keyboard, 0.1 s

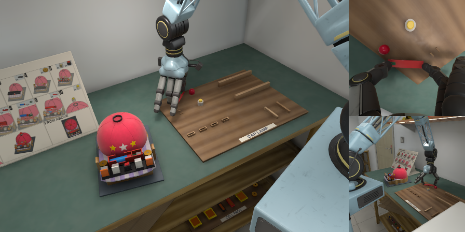R -27 621 872, 0 100 1, -37 1 -93, 79, tips 0 -51 176, 30 122 160, 0 51 178, -30 124 157. Camera 656, -4 64 77, 100 6 0

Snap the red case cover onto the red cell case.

> x18 thumb 0 1 -1
